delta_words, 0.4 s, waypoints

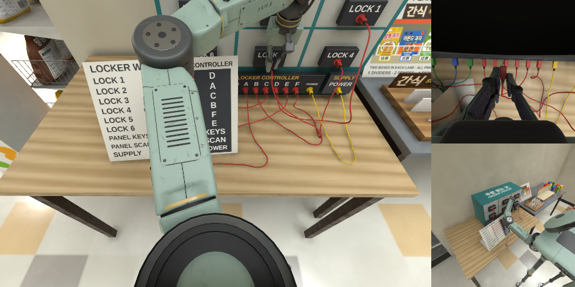R 190 374 614, -1 97 24, 100 0 2, 12. Base. Head 0 53. Camera 561, 0 80 60, 100 0 0

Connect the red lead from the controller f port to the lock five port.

R away 4 tipaway 0 close 12 B500500500
